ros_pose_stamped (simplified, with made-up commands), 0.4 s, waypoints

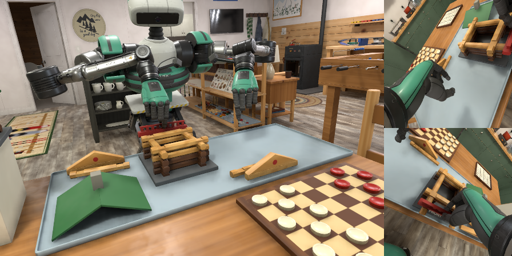R 483 -121 106, -11 1 -99, 99 -4 -11, 0, tips 15 36 124, 16 53 125, 6 45 62, -10 43 56, -22 42 51. L 572 105 121, 0 -1 -100, -82 57 0, 13, tips 15 -27 125, 16 -66 126, 6 -43 74, -10 -40 66, -21 -39 60. Base. Camera 1216 -326 340, -88 36 -32, 40 91 -6
right_pose: {position: {x: 0.4827, y: -0.1205, z: 0.1062}, orientation: {x: -0.721, y: -0.690, z: 0.036, w: 0.040}}
right_gripper: {position: 0.0000}
right_thumb: {thumb_x: 0.0151, thumb_y: 0.0356, thumb_z: 0.1243}
right_index: {index_x: 0.0164, index_y: 0.0534, index_z: 0.1253}
right_middle: {middle_x: 0.0065, middle_y: 0.0450, middle_z: 0.0625}
right_ring: {ring_x: -0.0098, ring_y: 0.0425, ring_z: 0.0558}
right_little: {little_x: -0.0219, little_y: 0.0418, little_z: 0.0508}
left_pose: {position: {x: 0.5718, y: 0.1051, z: 0.1210}, orientation: {x: 0.463, y: -0.886, z: 0.003, w: 0.002}}
left_gripper: {position: 0.0128}
left_thumb: {thumb_x: 0.0153, thumb_y: -0.0269, thumb_z: 0.1245}
left_index: {index_x: 0.0155, index_y: -0.0663, index_z: 0.1257}
left_middle: {middle_x: 0.0058, middle_y: -0.0431, middle_z: 0.0741}
left_ring: {ring_x: -0.0101, ring_y: -0.0403, ring_z: 0.0660}
left_little: {little_x: -0.0211, little_y: -0.0393, little_z: 0.0596}
base: {forward: 0.0000, left: 0.0000, turn_left: 0.000}

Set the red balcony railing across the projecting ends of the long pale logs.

right_pose: {position: {x: 0.4830, y: -0.1212, z: 0.1135}, orientation: {x: -0.720, y: -0.692, z: 0.034, w: 0.040}}
right_gripper: {position: 0.0004}
right_thumb: {thumb_x: 0.0162, thumb_y: 0.0444, thumb_z: 0.1215}
right_index: {index_x: 0.0176, index_y: 0.0469, index_z: 0.1228}
right_middle: {middle_x: 0.0065, middle_y: 0.0450, middle_z: 0.0623}
right_ring: {ring_x: -0.0098, ring_y: 0.0420, ring_z: 0.0561}
right_little: {little_x: -0.0213, little_y: 0.0414, little_z: 0.0512}
left_pose: {position: {x: 0.5725, y: 0.1048, z: 0.1214}, orientation: {x: 0.467, y: -0.884, z: 0.003, w: 0.002}}
left_gripper: {position: 0.0136}
left_thumb: {thumb_x: 0.0155, thumb_y: -0.0271, thumb_z: 0.1246}
left_index: {index_x: 0.0153, index_y: -0.0666, index_z: 0.1261}
left_middle: {middle_x: 0.0067, middle_y: -0.0432, middle_z: 0.0737}
left_ring: {ring_x: -0.0102, ring_y: -0.0406, ring_z: 0.0649}
left_little: {little_x: -0.0215, little_y: -0.0393, little_z: 0.0589}
base: {forward: 0.0002, left: -0.0001, turn_left: 0.000}
